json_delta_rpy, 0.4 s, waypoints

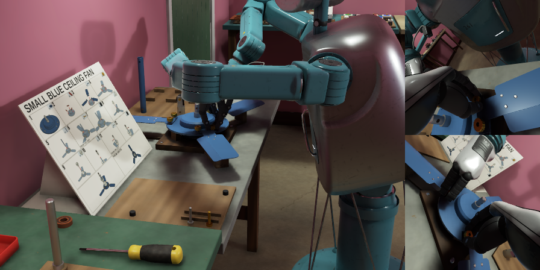R 465 -66 76, -1 -1 -100, 88 47 -1, 10, tips 15 34 124, 24 59 125, 6 59 125. L 467 55 76, 0 0 -100, 69 72 0, 11, tips 16 -33 124, 23 -59 125, 6 -60 125. Base. Camera 146 1512 616, 22 -91 -36, -97 -23 -2

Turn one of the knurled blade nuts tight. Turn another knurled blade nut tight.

{"right": {"position": {"x": 0.5, "y": 0.2, "z": 0.9}, "rotation": {"roll": 0.5, "pitch": -0.2, "yaw": -45.9}, "grip": 0.00, "thumb": {"thumb_x": 1.0, "thumb_y": 16.8, "thumb_z": -5.9}, "index": {"index_x": -1.9, "index_y": -9.4, "index_z": -3.2}, "middle": {"middle_x": 0.0, "middle_y": -7.1, "middle_z": -3.1}}, "left": {"position": {"x": -0.7, "y": -0.6, "z": 0.9}, "rotation": {"roll": 0.1, "pitch": 0.2, "yaw": -46.0}, "grip": 0.00, "thumb": {"thumb_x": -1.0, "thumb_y": -19.0, "thumb_z": -7.0}, "index": {"index_x": -1.3, "index_y": 7.7, "index_z": -2.8}, "middle": {"middle_x": -0.4, "middle_y": 8.7, "middle_z": -3.9}}, "base": {"forward": 0.1, "left": 0.0, "turn_left": 0.0}}
